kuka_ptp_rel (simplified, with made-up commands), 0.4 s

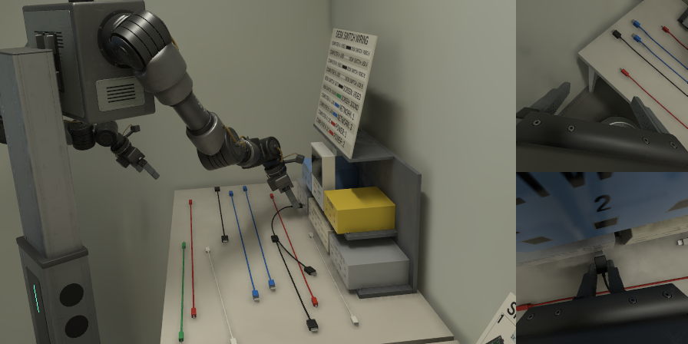R joints 33 -6 -40 49 21 -69 51, 633 -111 844, 36 -23 -90, -53 -85 0, 19. L joints -29 40 -21 130 10 -57 36, 333 320 929, 62 0 -79, 0 -100 0, 110. Torso joints 927. Base. Camera -509 -1403 1486, 58 76 -29, 78 -62 -5

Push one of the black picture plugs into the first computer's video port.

R: PTP_REL {A1 1.84, A2 -0.54, A3 2.18, A4 -3.96, A5 -1.97, A6 2.28, A7 0.01}
R: GRIP(0.0)
L: PTP_REL {A1 0.33, A2 -0.04, A3 -0.11, A4 -0.10, A5 -0.21, A6 -0.25, A7 0.16}
